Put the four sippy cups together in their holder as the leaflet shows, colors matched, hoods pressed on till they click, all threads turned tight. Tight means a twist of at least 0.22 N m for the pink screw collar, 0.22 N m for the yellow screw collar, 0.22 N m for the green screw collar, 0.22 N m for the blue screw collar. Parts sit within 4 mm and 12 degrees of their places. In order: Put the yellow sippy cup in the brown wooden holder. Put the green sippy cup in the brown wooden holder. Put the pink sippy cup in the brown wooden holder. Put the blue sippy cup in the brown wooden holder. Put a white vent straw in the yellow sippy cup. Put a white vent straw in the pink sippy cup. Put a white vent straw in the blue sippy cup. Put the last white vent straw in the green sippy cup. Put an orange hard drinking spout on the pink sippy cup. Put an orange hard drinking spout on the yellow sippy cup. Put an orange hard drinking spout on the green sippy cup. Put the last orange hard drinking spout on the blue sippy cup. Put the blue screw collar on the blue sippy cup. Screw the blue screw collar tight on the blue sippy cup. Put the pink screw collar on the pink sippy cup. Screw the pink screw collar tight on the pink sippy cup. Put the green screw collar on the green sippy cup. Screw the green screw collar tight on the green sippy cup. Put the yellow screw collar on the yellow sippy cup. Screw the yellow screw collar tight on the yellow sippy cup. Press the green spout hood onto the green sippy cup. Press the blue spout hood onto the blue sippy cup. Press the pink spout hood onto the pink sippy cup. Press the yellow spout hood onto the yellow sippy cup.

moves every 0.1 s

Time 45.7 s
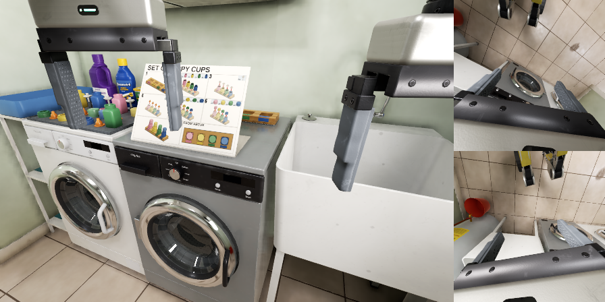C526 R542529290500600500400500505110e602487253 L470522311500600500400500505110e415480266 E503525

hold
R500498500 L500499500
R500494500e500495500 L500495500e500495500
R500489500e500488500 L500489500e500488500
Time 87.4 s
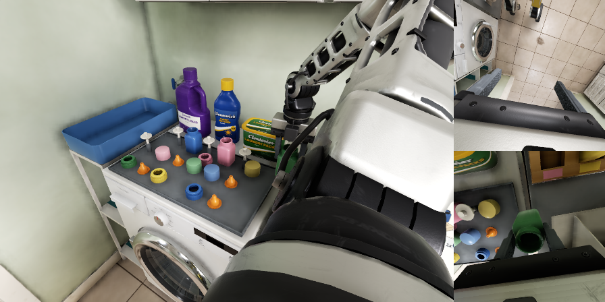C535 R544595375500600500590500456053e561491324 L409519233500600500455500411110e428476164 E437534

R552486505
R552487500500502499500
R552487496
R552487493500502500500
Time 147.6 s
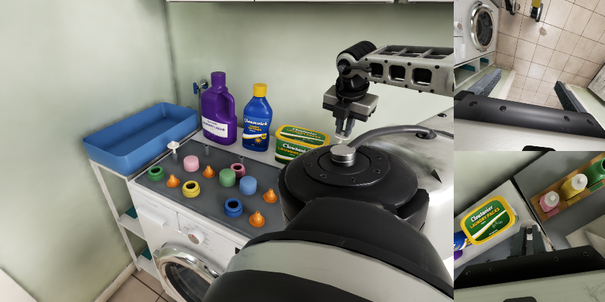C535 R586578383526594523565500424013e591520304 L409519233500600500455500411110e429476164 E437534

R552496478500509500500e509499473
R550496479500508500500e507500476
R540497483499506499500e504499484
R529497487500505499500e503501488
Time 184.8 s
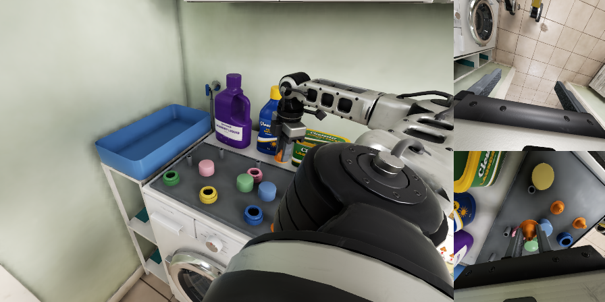C535 R542599384499600500526500403026e581541323 L409519233500600500455500411110e428476164 E437534

R553486503e513501482
R553487503e511500484
R553487504e508499488
R553487504e506497491
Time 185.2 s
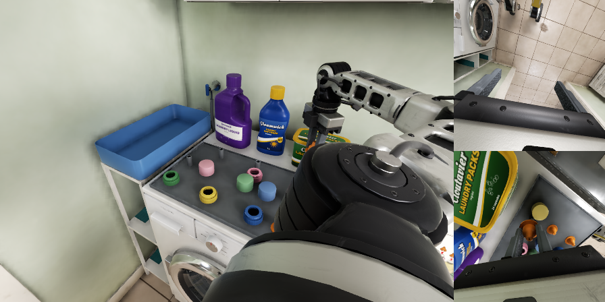C535 R568592385499600500526500403026e586541316 L409519233500600500455500411110e428476164 E437534

R552487504e504495494
R549487503e503493495
R538490502e501495499
R526493502
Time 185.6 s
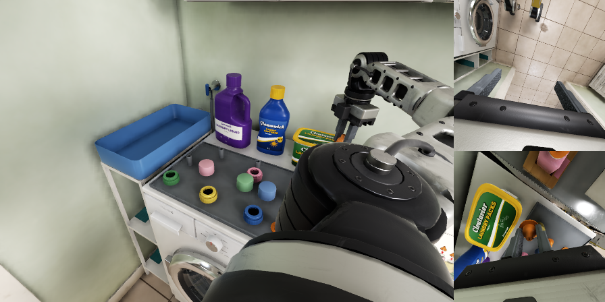C535 R586587386499600500526500403026e587539315 L409519233500600500455500411110e428477165 E437534

R513497502
hold
R500500500
hold
B499500500
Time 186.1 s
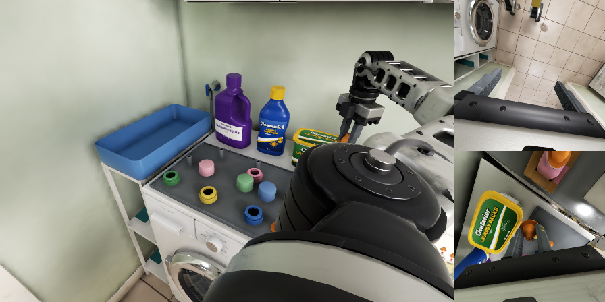C535 R589587387500600500526500403026e587538315 L409519233500600500455500411110e428476164 E437534

B492500500
B480500500
B466500500
B454500500
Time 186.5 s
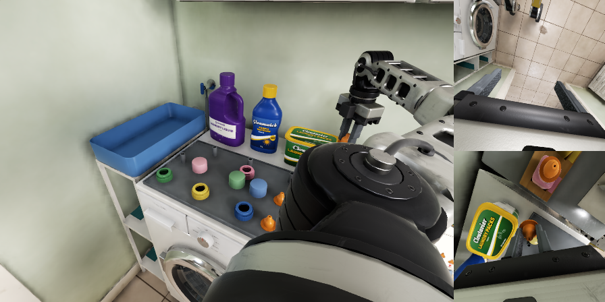C535 R589587387500600500526500403026e588538315 L409519233500600500455500411110e429476164 E437534

B445500500
B439500500
B438500500
B440500500
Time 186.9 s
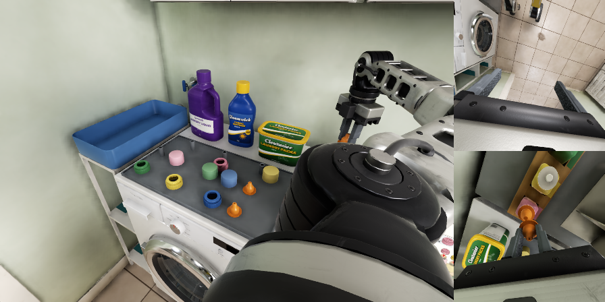C535 R588587387500600500526500403026e584538317 L409519233500600500455500411110e425476166 E437534

B446500500
B454500500
B466500500
B480500500
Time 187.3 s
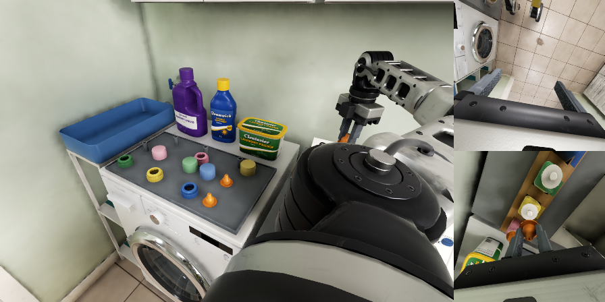C535 R588587387500600500526500403026e587539315 L409518233500600500455500411110e428476165 E437534

hold
hold
hold
hold
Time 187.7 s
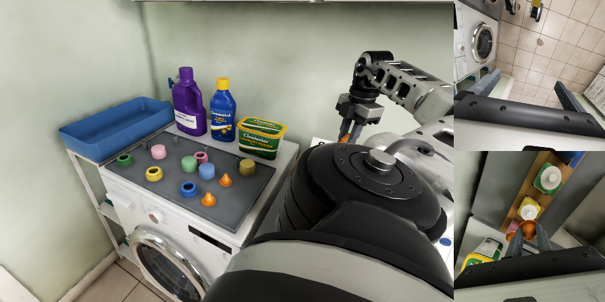C535 R589587387500600500526500403026e588538315 L409519233500600500455500411110e429476164 E437534

hold
hold
hold
R500506501
